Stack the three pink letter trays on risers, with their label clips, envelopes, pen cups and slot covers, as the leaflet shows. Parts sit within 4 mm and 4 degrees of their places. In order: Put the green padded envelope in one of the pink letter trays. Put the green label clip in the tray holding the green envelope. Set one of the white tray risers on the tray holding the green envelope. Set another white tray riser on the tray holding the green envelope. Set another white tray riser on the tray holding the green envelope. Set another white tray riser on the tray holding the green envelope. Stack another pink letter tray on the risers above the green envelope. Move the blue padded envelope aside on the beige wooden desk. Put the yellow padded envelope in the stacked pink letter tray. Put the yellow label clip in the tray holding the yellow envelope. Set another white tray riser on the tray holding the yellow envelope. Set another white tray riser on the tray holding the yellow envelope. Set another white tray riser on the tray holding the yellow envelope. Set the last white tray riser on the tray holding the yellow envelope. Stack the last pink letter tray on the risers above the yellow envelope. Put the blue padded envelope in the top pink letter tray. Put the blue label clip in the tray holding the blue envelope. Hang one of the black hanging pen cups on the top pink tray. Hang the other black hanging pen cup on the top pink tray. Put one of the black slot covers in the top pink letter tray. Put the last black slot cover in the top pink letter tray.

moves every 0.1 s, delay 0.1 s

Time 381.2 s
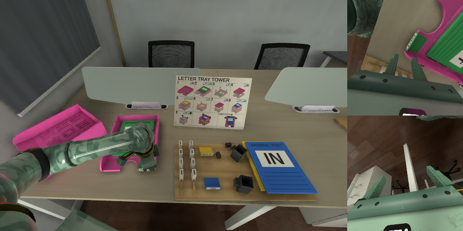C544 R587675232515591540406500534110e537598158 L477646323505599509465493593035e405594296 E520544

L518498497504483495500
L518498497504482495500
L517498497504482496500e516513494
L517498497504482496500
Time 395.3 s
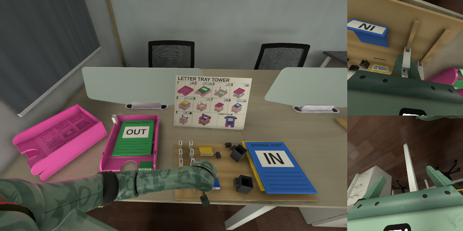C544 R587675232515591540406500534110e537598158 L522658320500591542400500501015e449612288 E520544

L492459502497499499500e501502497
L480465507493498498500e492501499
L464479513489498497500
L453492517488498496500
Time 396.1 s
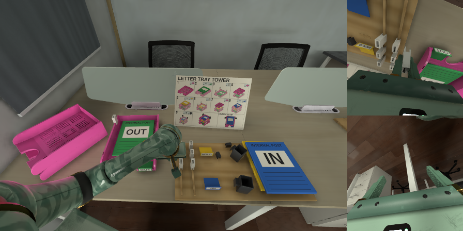C544 R587675232515590540406500534110e537598158 L496641328508597523400509496015e429611287 E520544

L447502514500498498500
L448504513501499499500
L447506512503499500500
L447506511504499501500
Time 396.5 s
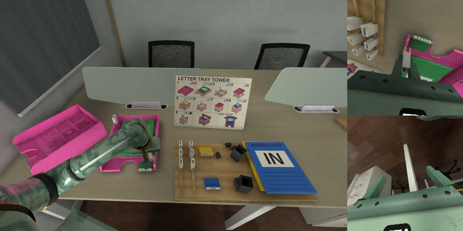C544 R587675232515590540406500534110e537598158 L473643335511597522401513493015e407605283 E520544

L446505510505500502500
L446502508505501503500
L445499508506501504500e465473480
L446496507507501504500e468471479
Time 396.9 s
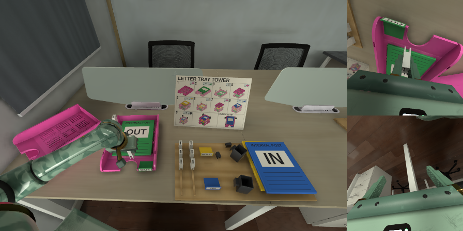C544 R587675232515590540406500534110e537598158 L449645339509595529401511494015e389595275 E520544

L446494506507501505500e470468480
L451493505507502506500e476471481
L459495504507502506500
L472498503505501505500
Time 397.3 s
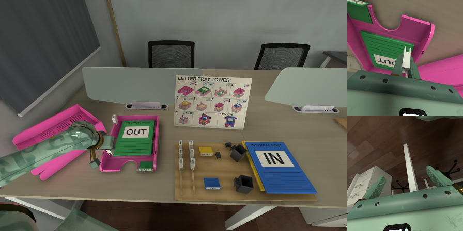C544 R587675232515590540406500534110e537598158 L425643341503592538400504496015e376581266 E520544

L487499501
hold
hold
hold
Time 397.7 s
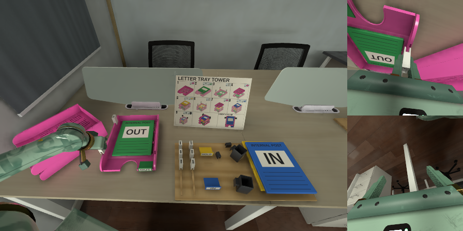C544 R587675232515590540406500534110e537598158 L417642342499591542400500497015e374578263 E520544

hold
L500500500e503507496
Le510521488
L500499501e516531484
L500499501e520534483
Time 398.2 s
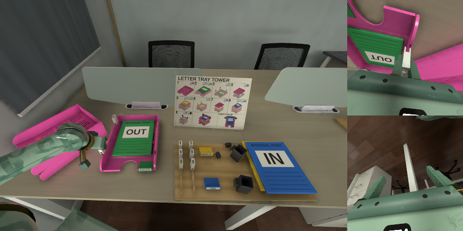C544 R587675232515591540406500534110e537598158 L417643342499591542400500497015e376582261 E520544

L499499501501500500500e524533484
L499499501e526532486
Le527530489
Le518519494
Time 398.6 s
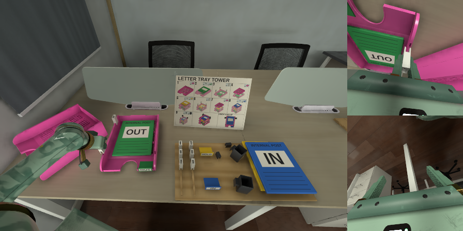C544 R587675232515590540406500534110e537598158 L417643342500591542400501498015e386597254 E520544

hold
hold
L497504501500499501500
L494509502501498501500
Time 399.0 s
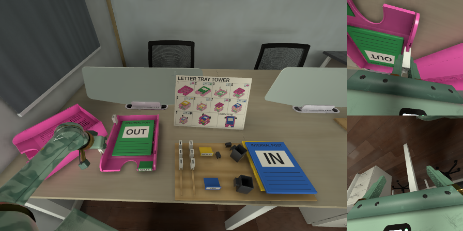C544 R587674232515591540406500534110e537598158 L417643342500591542400501498015e390601252 E520544

L494512502501498501500
L496511500
L499507500
L500502500
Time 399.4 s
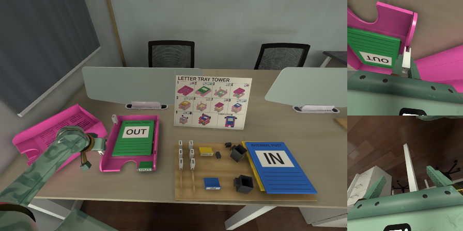C544 R587674232515591540406500534110e537598158 L415647342497590543400499495015e392602251 E520544

hold
hold
hold
L500505499
L500511499499500499500
